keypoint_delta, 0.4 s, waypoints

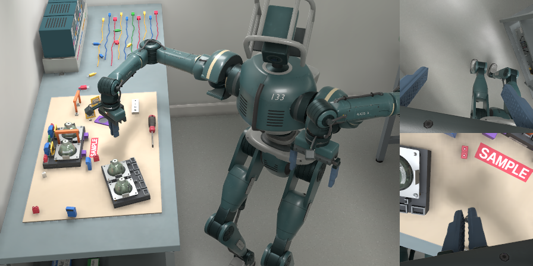R -330 1234 1590, 0 100 0, -68 0 74, 7. L 308 1015 1116, 0 100 0, -80 0 60, 110. Base. Camera 1339, 0 61 79, 100 1 0

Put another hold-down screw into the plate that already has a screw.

R493501336503500508499500489 L500500500 B500500500
